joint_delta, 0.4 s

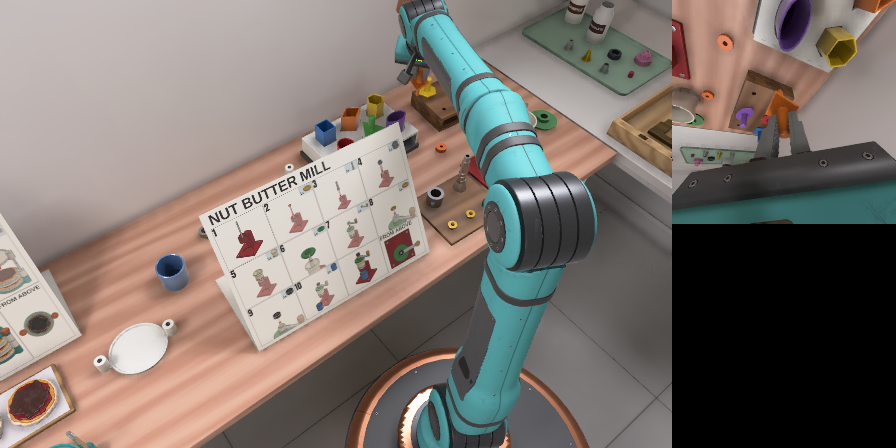R joints 36 1 99 -13 57 30, 596 -444 178, 21 -38 -90, 88 48 0, 14. Base. Camera -11 463 1006, 42 -43 -80, -72 -70 0

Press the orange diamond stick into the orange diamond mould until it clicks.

R406516469403606807495 B500500500
